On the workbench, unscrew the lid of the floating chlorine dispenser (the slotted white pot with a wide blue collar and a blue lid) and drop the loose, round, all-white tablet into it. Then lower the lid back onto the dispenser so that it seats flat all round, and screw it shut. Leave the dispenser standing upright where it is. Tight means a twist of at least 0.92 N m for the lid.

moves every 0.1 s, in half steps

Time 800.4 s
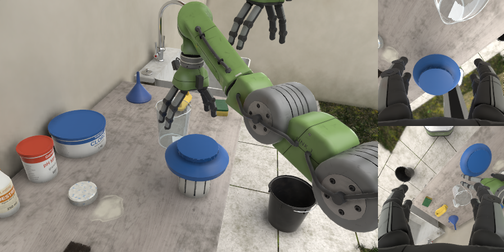C531 R546545444500600500414500449126t518426647i518574647m482574647r482426647e605499396 L503595426500600500586500551126t518574647i518426647m482426647r482574647e542554361

R507500496 L503498497t500499500i500501500m500501500r500499500
L509498486507500504500t500495500i500505500m500505500r500495500
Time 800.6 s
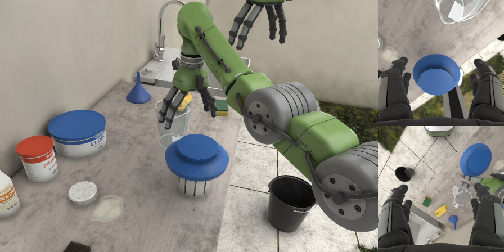C531 R546545444501600500414500449126t518426647i518574647m482574647r482426647e605499396 L503595426500600500586500551126t518573647i518427647m482427647r482573647e542553361

L519496468518498513500i500505500m500505500r500495500
L530498453525496518500t500495500i500505500m500505500r500495500
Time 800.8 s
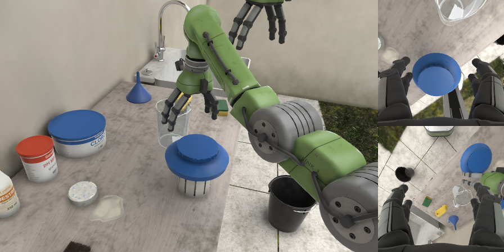C531 R546545444501600499414500449126t518426647i518574647m482574647r482426647e605499396 L505595423494599509585501552122t518569647i518431647m482431647r482569647e544560357

L536496444528496521500t500497500i500504500m500504500r500496500e550580422
L537498443529496522500t500494502i500510503m500510503r500490503e555574415
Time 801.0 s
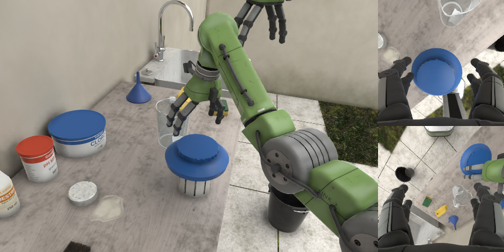C531 R546545444501600499414500449126t518426647i518574647m482574647r482426647e605499396 L508595417486597519585502553117t518567647i518434647m482434647r482566647e550569348

L536502444532496522500t500502500i500500499m500500499r500500499e553580414
L534508446532496522500t500498501i500505501m500505501r500495501
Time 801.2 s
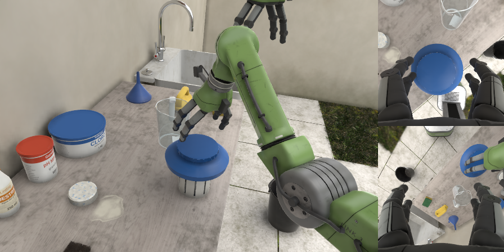C531 R546545444501600499414500449126t518426647i518574647m482574647r482426647e605499396 L512595411478593530584502555114t518566648i518437648m482437648r482563648e556578339

L533510447529496522500t500483502i500525502m500525502r500475502
L533514447529496522500t500500499i500497499m500497499r500503499
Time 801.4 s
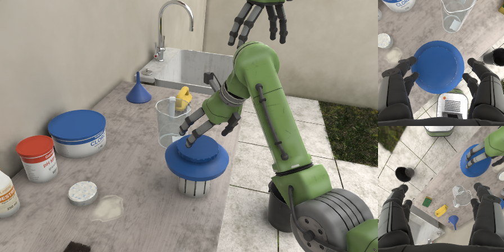C531 R546545444501600499414500449126t518426647i518574647m482574647r482426647e605500396 L515596406470587540583503556092t518557649i518449649m482449649r482551649e562587330

L531518446532498522500t500505498i500491498m500491498r500509498
L531520446532498522500
